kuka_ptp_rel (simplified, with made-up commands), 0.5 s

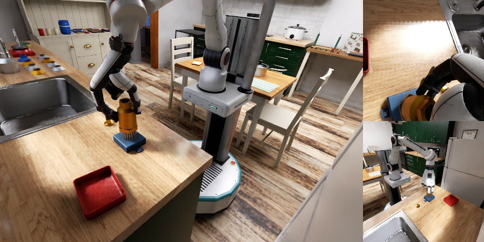R joints -7 25 84 -36 76 41, 669 61 129, -26 27 -93, 59 -71 -37, 55, tips 22 27 177, 34 102 178, 9 104 177, -15 60 80, -31 59 73. Torso joints 534. Base. Camera 946 528 449, -65 -53 -55, -67 74 7

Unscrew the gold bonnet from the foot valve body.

PTP_REL {A1 2.41, A2 0.83, A3 -1.16, A4 14.68, A5 -7.95, A6 -51.62}
GRIP(39.6)
